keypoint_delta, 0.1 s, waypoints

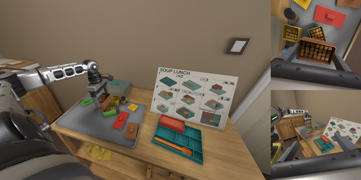R 371 158 -40, -61 15 78, 75 -21 62, 110. L -196 388 473, 13 99 -4, -24 -1 -97, 97. Base. Head 37 34. Camera 1305, 0 56 83, 100 0 0

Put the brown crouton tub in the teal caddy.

R500500500 L549495490479500508517500482 B500500500 E499500
